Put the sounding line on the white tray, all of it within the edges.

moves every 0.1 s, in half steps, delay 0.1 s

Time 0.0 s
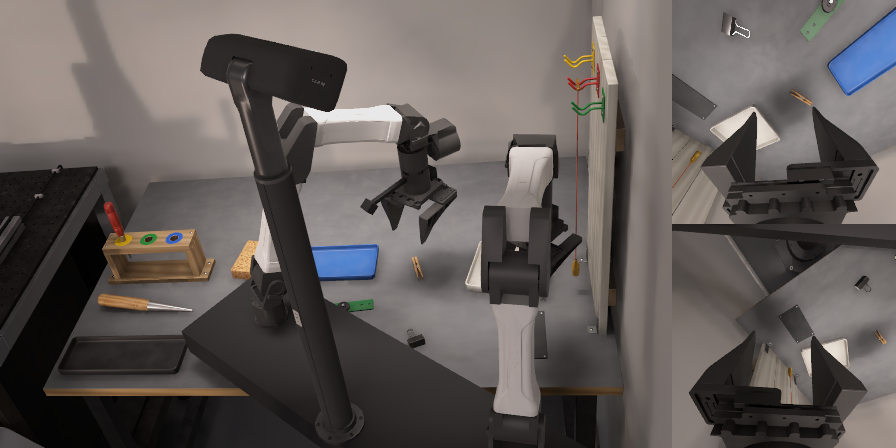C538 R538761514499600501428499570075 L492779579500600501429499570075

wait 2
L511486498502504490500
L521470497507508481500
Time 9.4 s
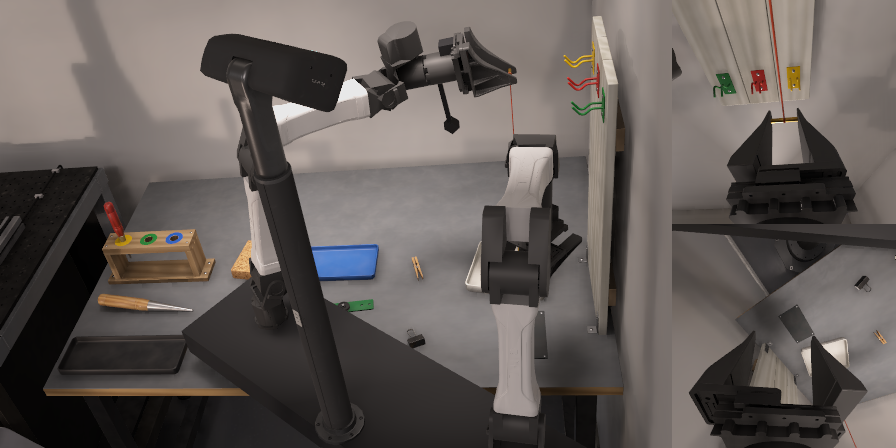C538 R538761514499600501428499570075 L551694581598487485515500599034

hold
hold
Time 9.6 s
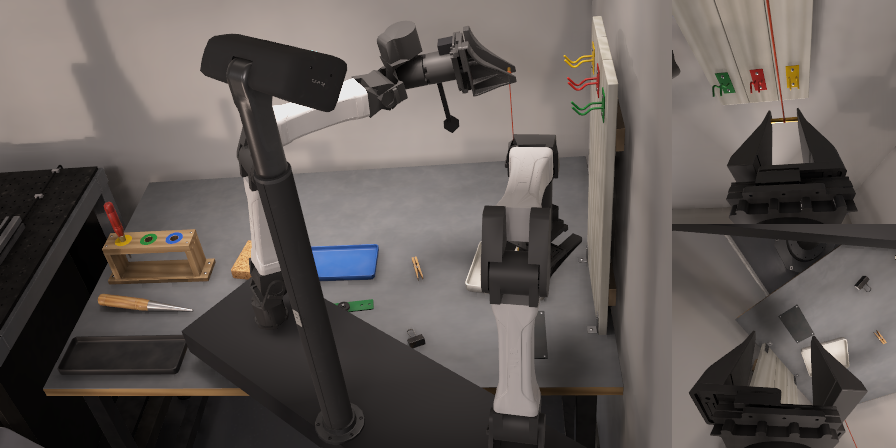C538 R538761514499600501428499570075 L551694582598487485515500599034

hold
hold
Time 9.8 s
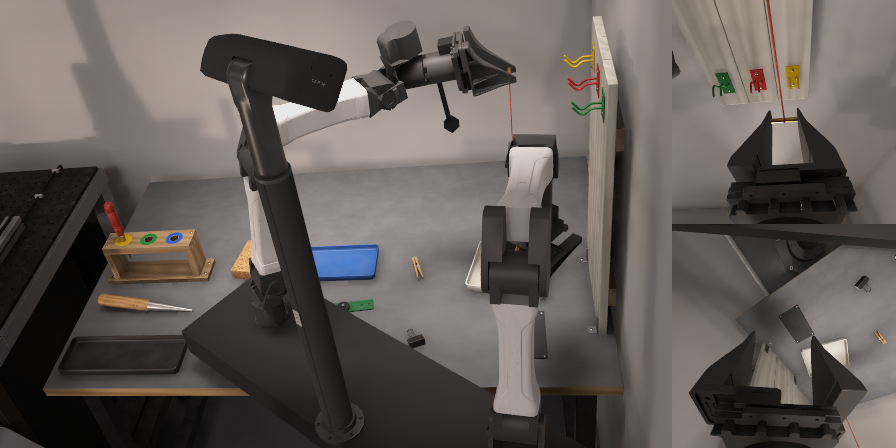C538 R538761514499600501428499570075 L551694582598487485515500599034

hold
hold
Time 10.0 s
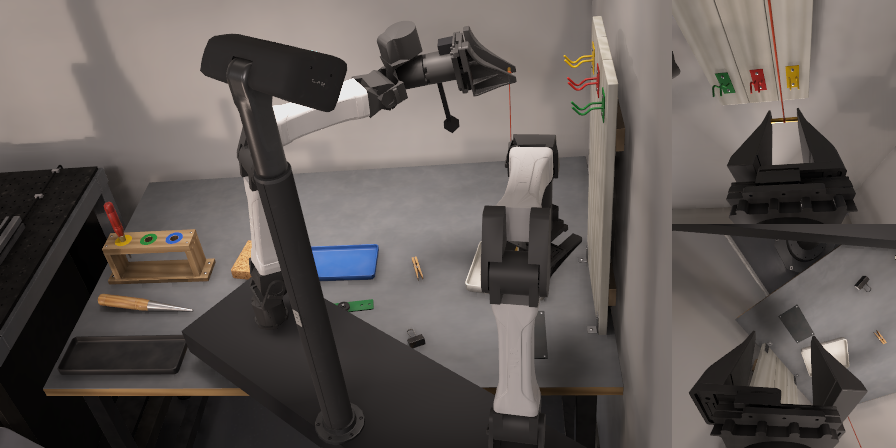C538 R538761514499600501428499570075 L551694582598487485515500599034

hold
hold
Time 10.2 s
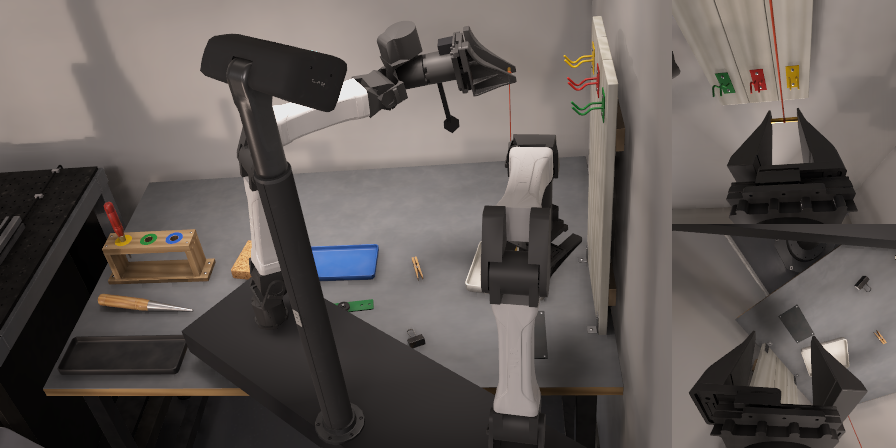C538 R538761514499600501428499570075 L551694582598487485515500599034

hold
hold
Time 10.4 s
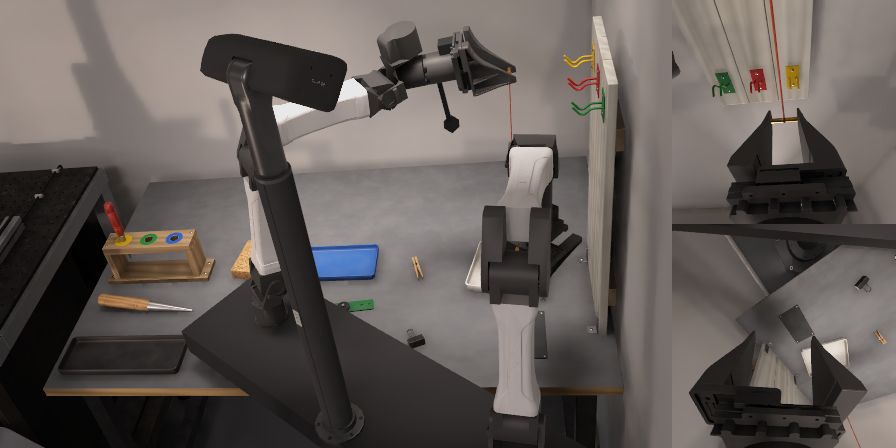C538 R538761514499600501428499570075 L551694582598487485515500599034

hold
hold
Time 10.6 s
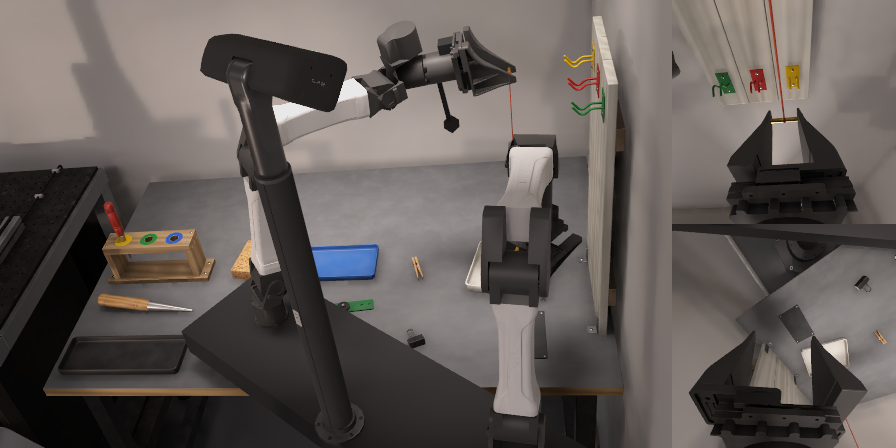C538 R538761514499600501428499570075 L551694582598487485515500599034

hold
hold
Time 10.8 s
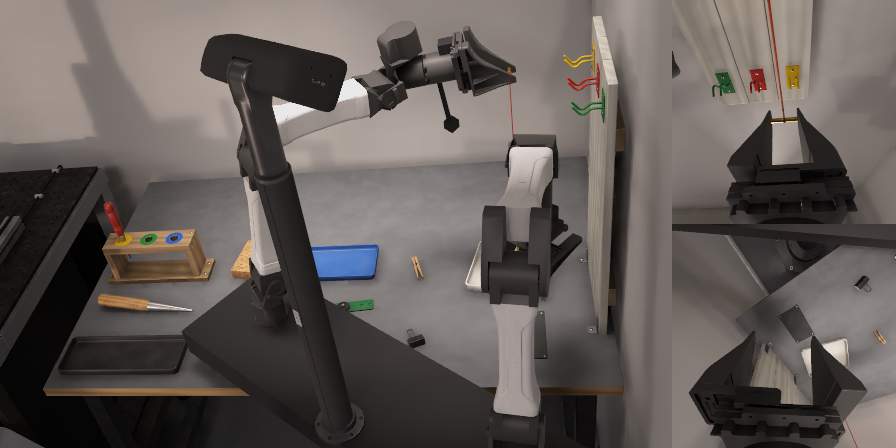C538 R538761514499600501428499570075 L551694582598487485515500599034

hold
hold
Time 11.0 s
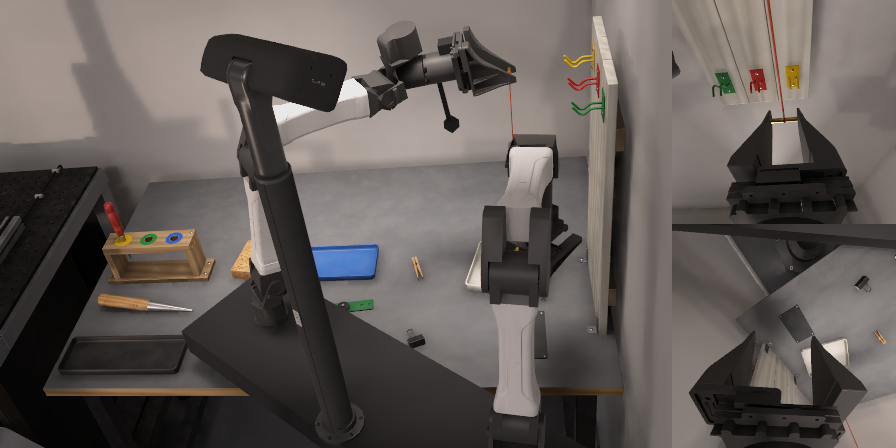C538 R538761514499600501428499570075 L551694582598487485515500599034

hold
hold
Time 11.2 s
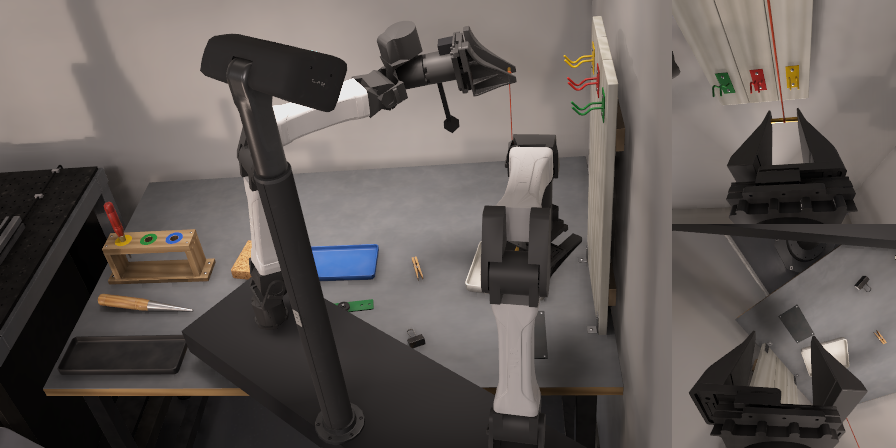C538 R538761514499600501428499570075 L551694582598487485515500599034

hold
hold
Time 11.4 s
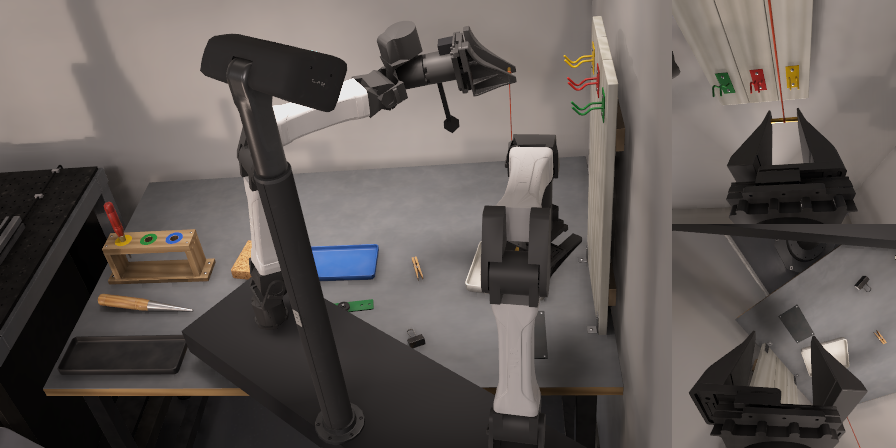C538 R538761514499600501428499570075 L551694582598487485515500599034

hold
hold
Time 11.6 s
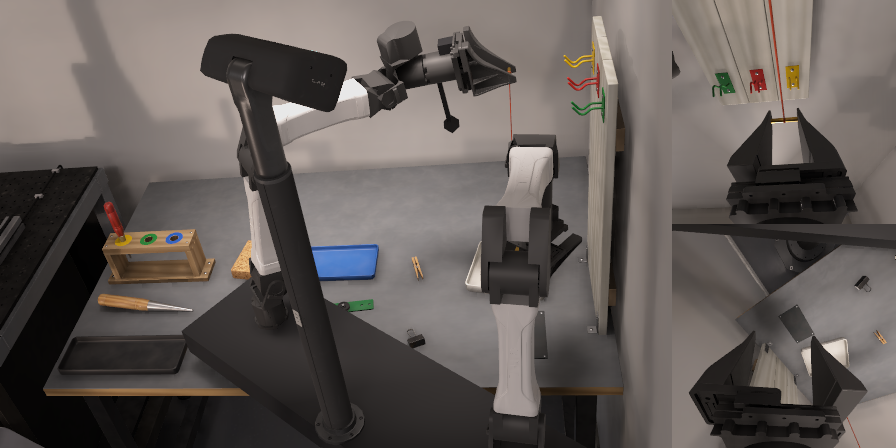C538 R538761514499600501428499570075 L551694582598487485515500599034

hold
hold
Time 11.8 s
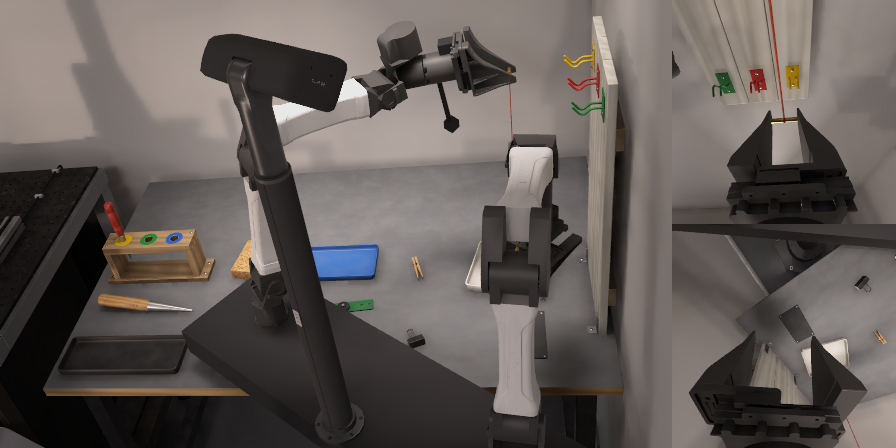C538 R538761514499600501428499570075 L551694582598487485515500599034

hold
hold
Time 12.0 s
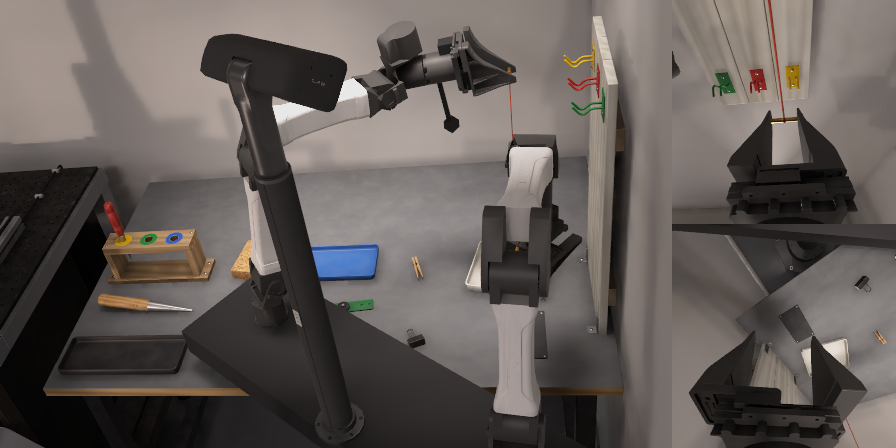C538 R538761514499600501428499570075 L551694582598487485515500599034

hold
hold
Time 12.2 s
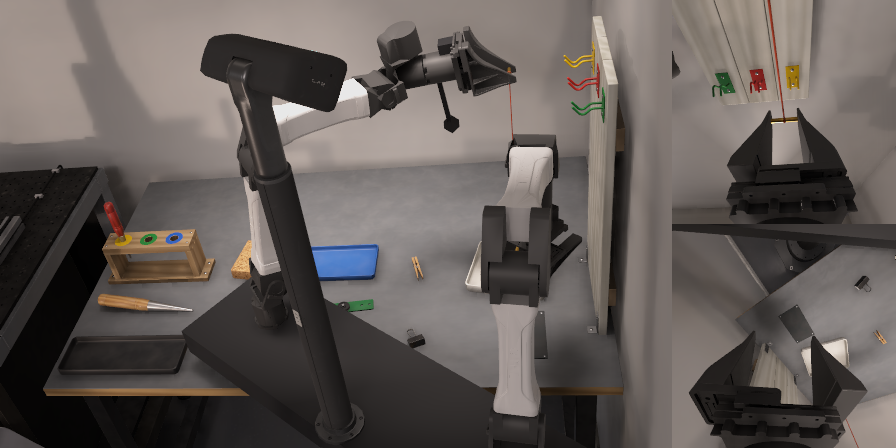C538 R538761514499600501428499570075 L551694582598487485515500599034

hold
hold
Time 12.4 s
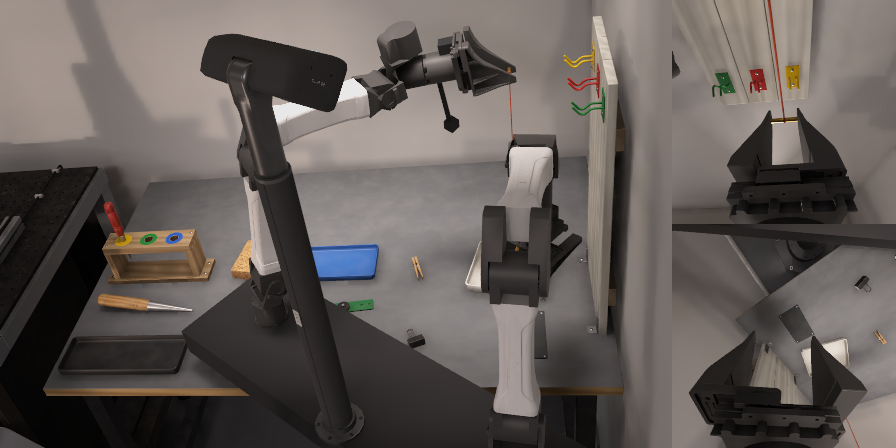C538 R538761514499600501428499570075 L551694582598487485515500599034

hold
hold
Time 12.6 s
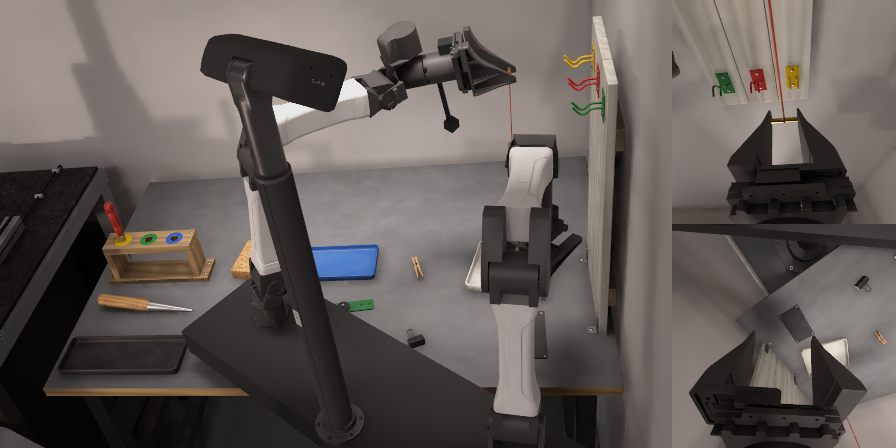C538 R538761514499600501428499570075 L551694582598487485515500599034

hold
hold
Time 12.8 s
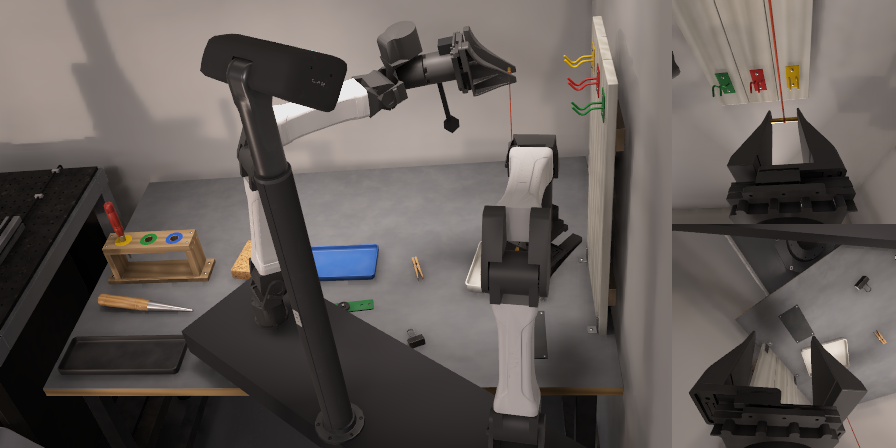C538 R538761514499600501428499570075 L551694582598487485515500599034

hold
hold
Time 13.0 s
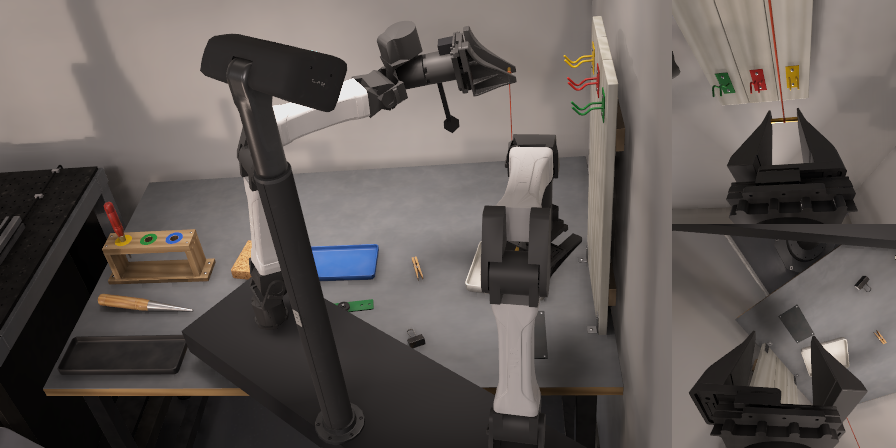C538 R538761514499600501428499570075 L551694582598487485515500599034

hold
hold
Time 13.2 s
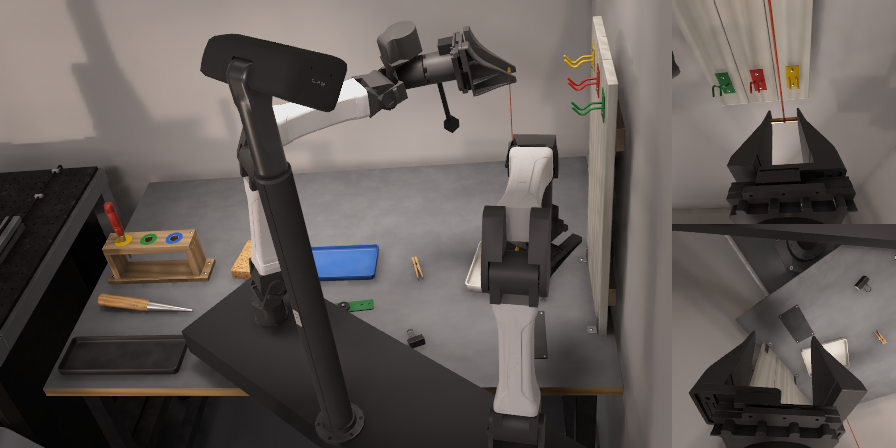C538 R538761514499600501428499570075 L551694582598487485515500599034

hold
hold
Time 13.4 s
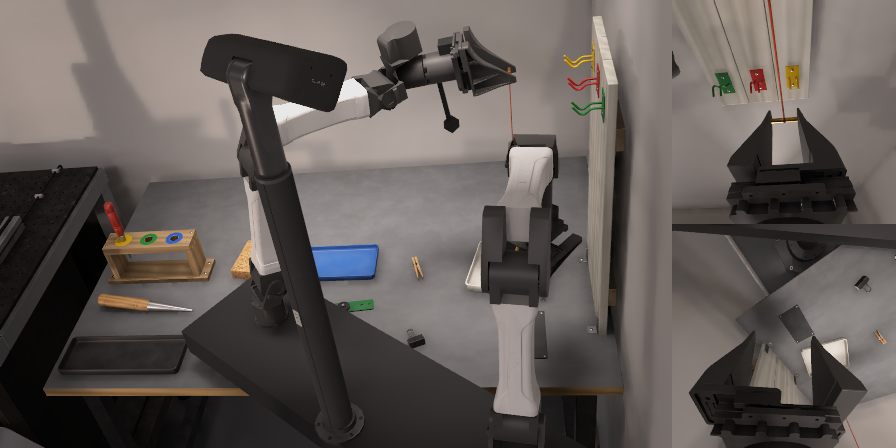C538 R538761514499600501428499570075 L551694582598487485515500599034

L503522503501502507500
L503542503502502517500
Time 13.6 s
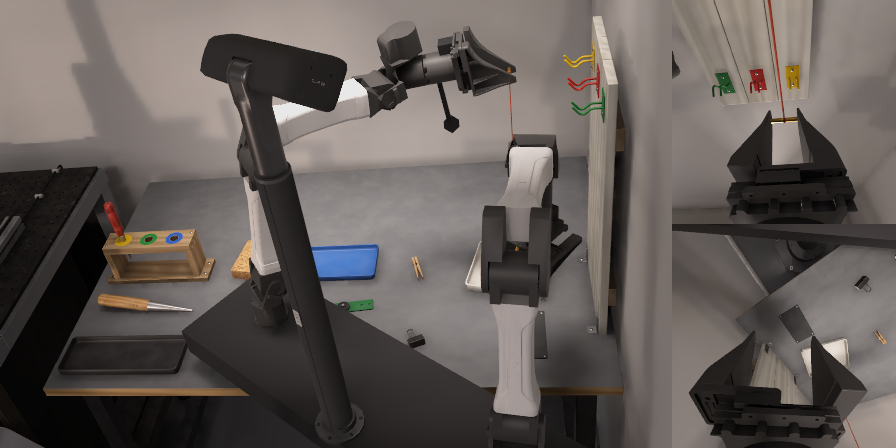C538 R538761514499600501428499570075 L551695582598487485515500599034

L502560506504500526500
L502568506505500530500
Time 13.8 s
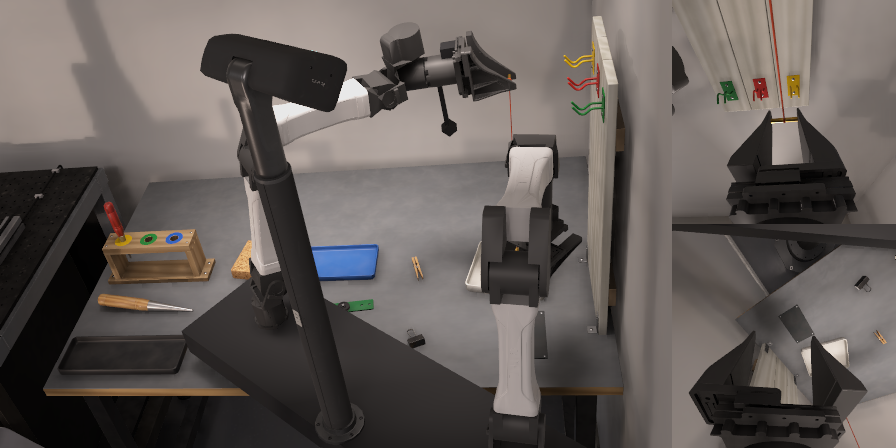C538 R538761514499600501428499570075 L551700582599494484516500599034

L500576506507500532500
L498584504505500533500
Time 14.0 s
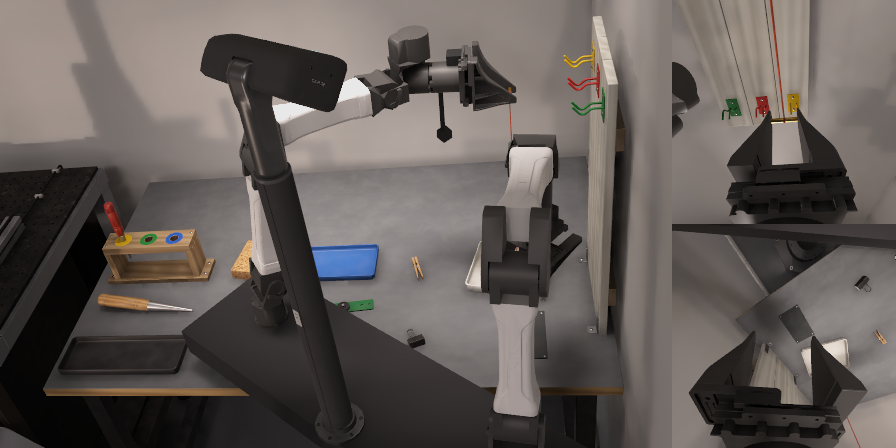C538 R538761514499600501428499570075 L551708582599506484516501599034

L496596504508500536500
L493610501508500539500
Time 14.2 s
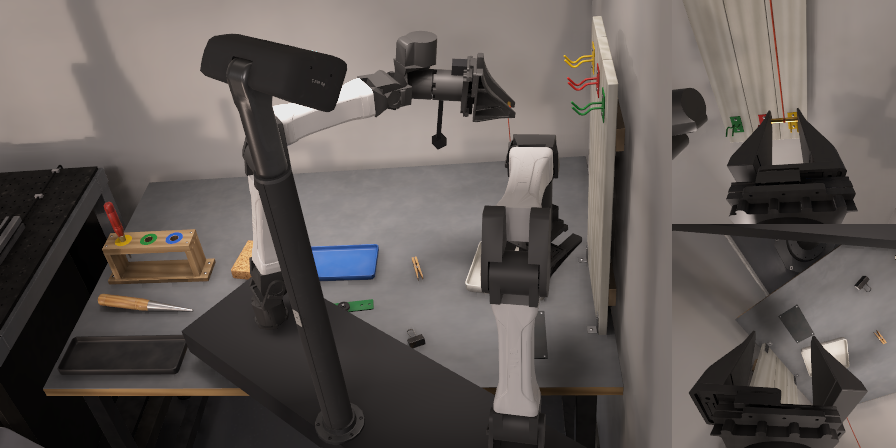C538 R538761514499600501428499570075 L550716583597517484516501599034

L489620499506500540500
L486628499506500540500
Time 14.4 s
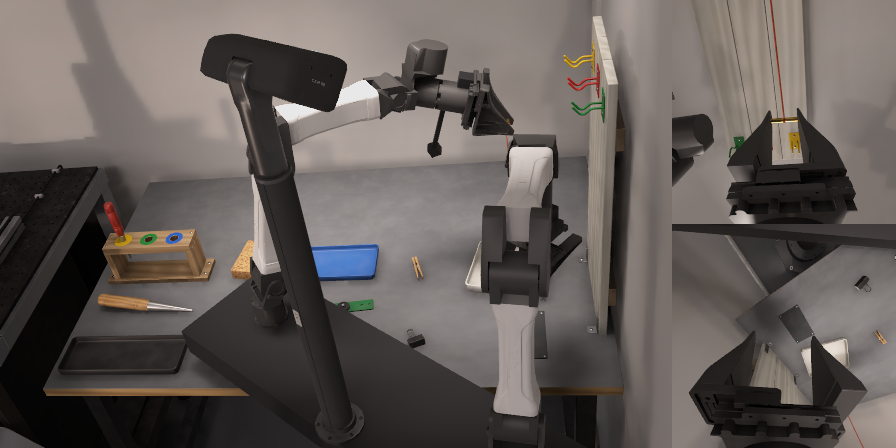C538 R538761514499600501428499570075 L549727583594530485516500599034

L482636500506500543500
L476644500504500547500
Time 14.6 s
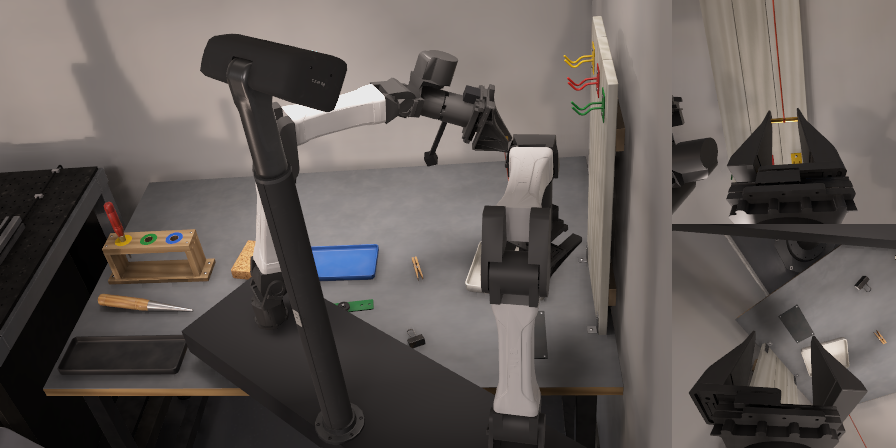C538 R538761514499600501428499570075 L547737583590541486516499599034

L475644499504500547500
L473642500506500548500
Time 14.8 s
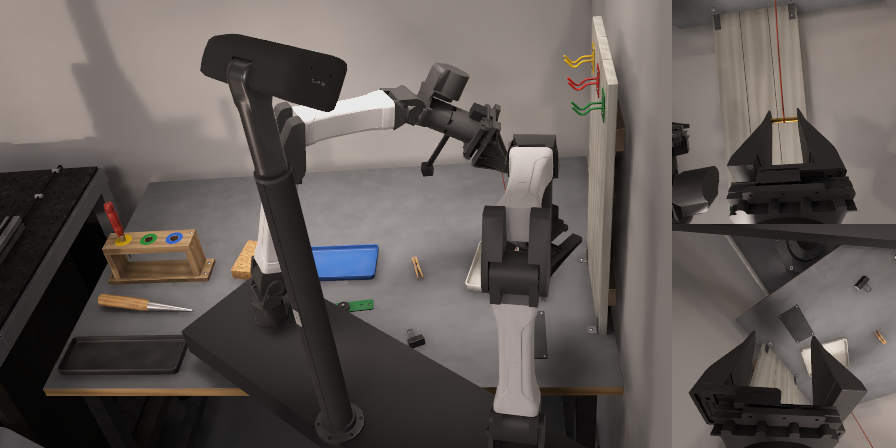C538 R538761514499600501428499570075 L545750583583554487516500599034

L473638500507500547500
L474632501506500546500
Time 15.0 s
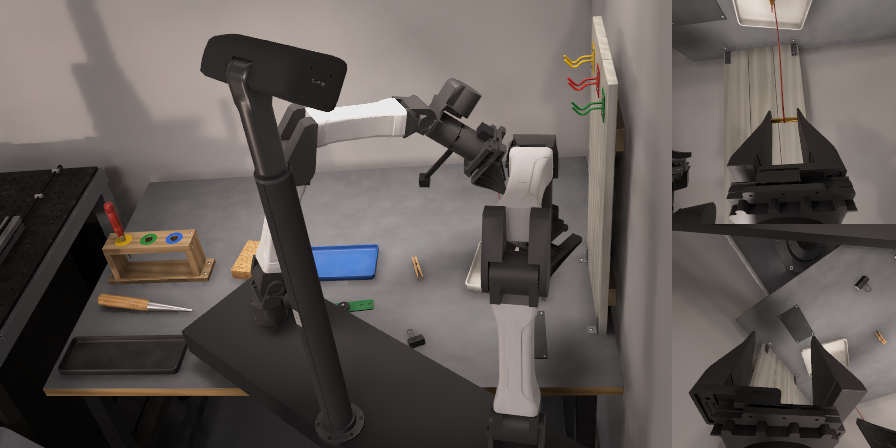C538 R538761514499600501428499570075 L543763583574567488516500599034

L480626502506500543500
L484618501506500540500
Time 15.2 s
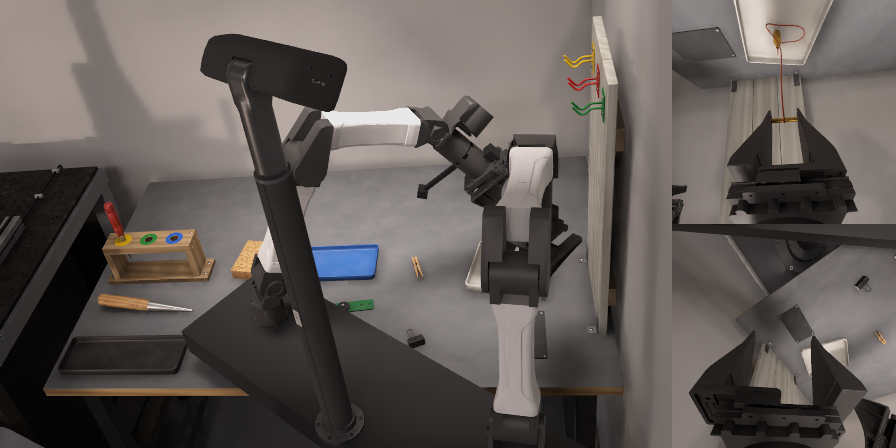C538 R538761514499600501428499570075 L540776584563577490515501599034

L487610501508502539500
L490602501506502537500
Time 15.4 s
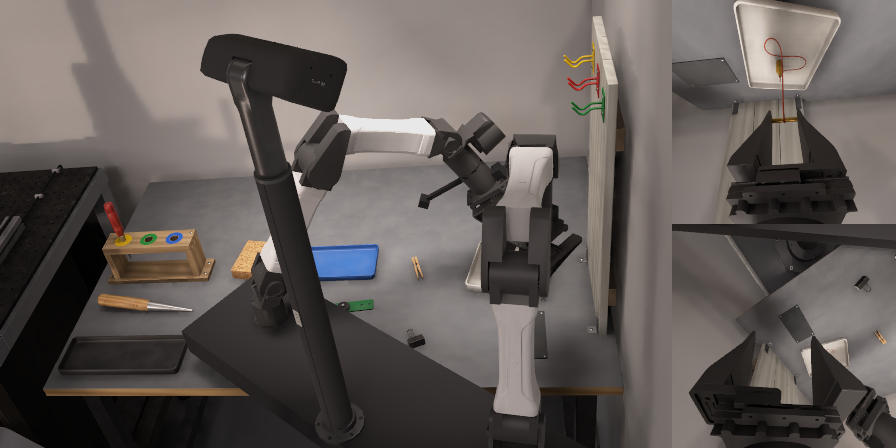C538 R538761514499600501428499570075 L539787584552585492515501599034

L492590500506500534500
L493578498505500530500
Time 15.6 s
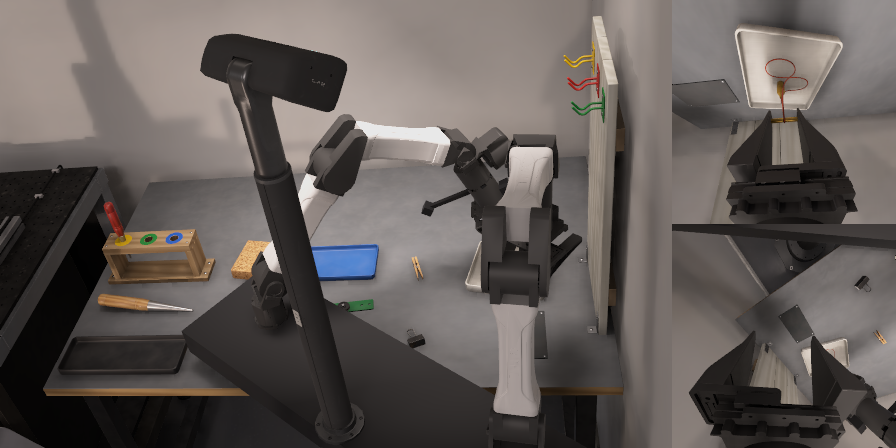C538 R538761514499600501428499570075 L538796584542591493515500599034

L495562497504502526500
L497548497503502521500
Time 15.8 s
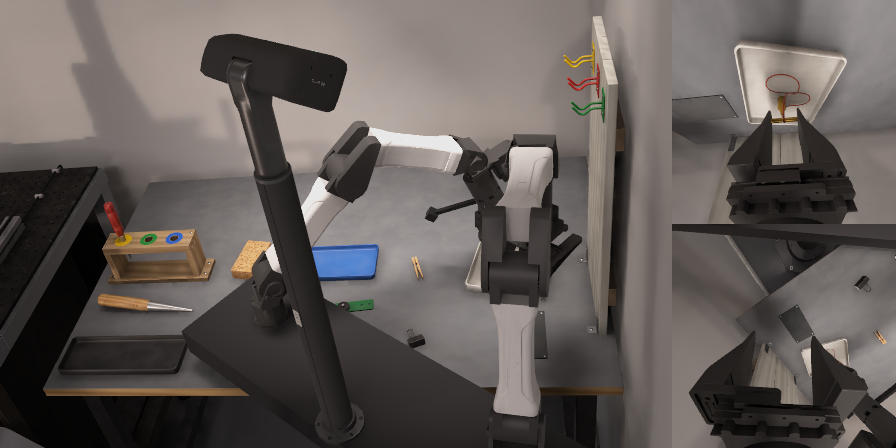C538 R538761514499600501428499570075 L537803584533594495515500599034

L497530497
L499518499501500507500
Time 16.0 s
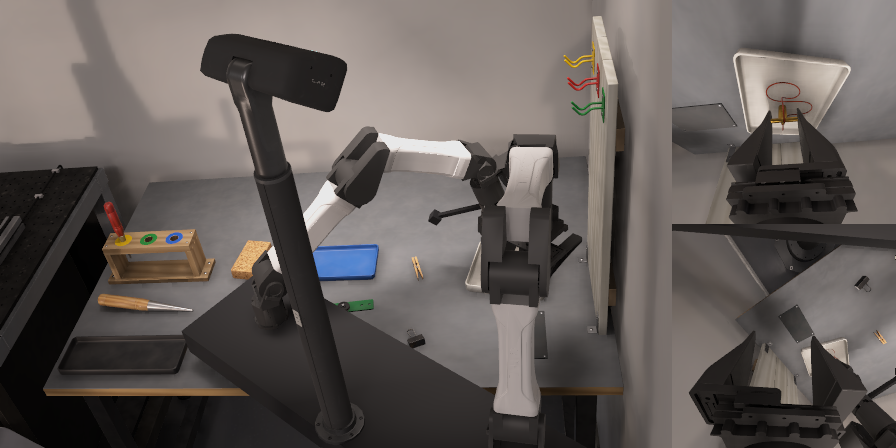C538 R538761514499600501428499570075 L537806584528596496515500599034

hold
hold
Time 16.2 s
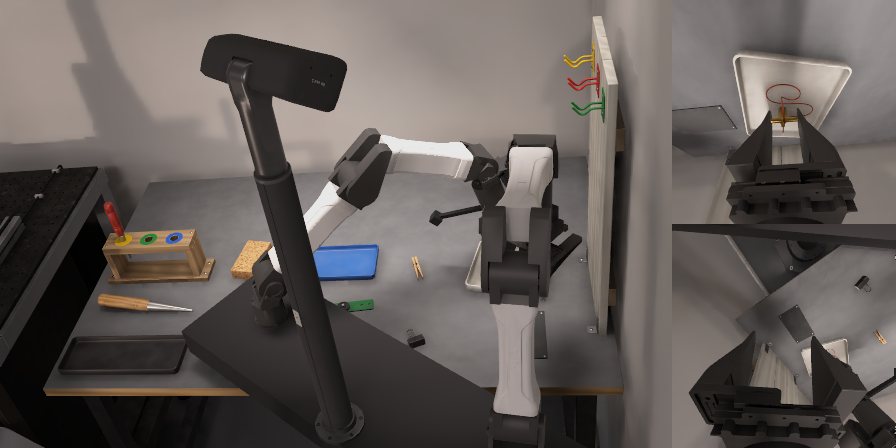C538 R538761514499600501428499570075 L537807584527596496515500599034

hold
L497526497
L495544497
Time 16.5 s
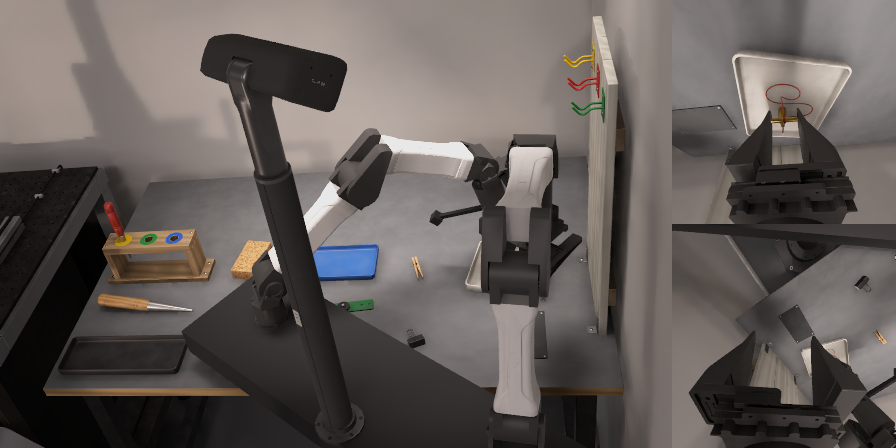C538 R538761514499600501428499570075 L537807584527596496515500599034

L493558498
L490560498
